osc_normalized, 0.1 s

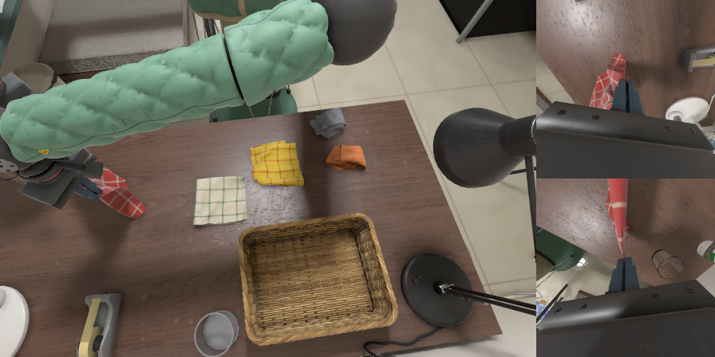R 698 -334 208, 5 3 -100, 88 -47 3, 2. L 826 -143 210, 1 -1 -100, 98 -19 1, 3. Base. Camera 963 258 740, -39 -7 -92, -16 99 -1

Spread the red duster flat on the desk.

[-0.010, -0.004, 0.041, -0.012, 0.022, 0.069, 1.00, -0.071, 0.046, 0.046, 0.001, -0.009, 0.023, 0.91, 0.000, 0.000, 0.000]
